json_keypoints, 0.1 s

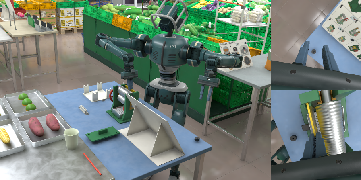R 397 -130 1048, 8 14 -99, 85 -52 -1, 3. L 566 416 1165, 43 -1 -90, -4 -100 -1, 31. Base. Camera 2104 705 1861, -83 -39 -40, -43 90 3
{"right": {"points": [387.7, -147.3, 1166.2, 387.1, -124.2, 1047.9, 406.9, -136.3, 1047.7]}, "left": {"points": [514.3, 417.2, 1273.5, 564.8, 390.5, 1165.0, 567.0, 441.1, 1165.4]}, "base": [0.0, 0.0, 0.000]}

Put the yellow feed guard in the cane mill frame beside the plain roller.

{"right": {"points": [387.6, -147.3, 1165.2, 380.7, -120.3, 1046.9, 413.3, -140.2, 1046.7]}, "left": {"points": [514.4, 417.3, 1273.5, 564.9, 390.6, 1164.9, 567.1, 441.3, 1165.3]}, "base": [-0.1, 0.0, 0.000]}
